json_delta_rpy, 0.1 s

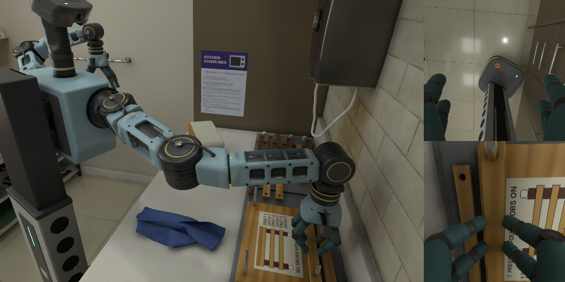R 175 -768 60, 0 0 -100, -41 91 0, 15, tips 19 -16 129, 19 16 130, -19 16 130, -19 -15 130. L 322 259 222, 0 0 -100, 48 -88 0, 112, tips 19 66 131, 19 -66 131, -19 -66 131, -19 66 131. Base. Camera -357 -864 563, 72 53 -45, 61 -80 2

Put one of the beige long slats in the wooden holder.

{"right": {"position": {"x": -4.0, "y": 7.8, "z": -2.8}, "grip": 0.00}}
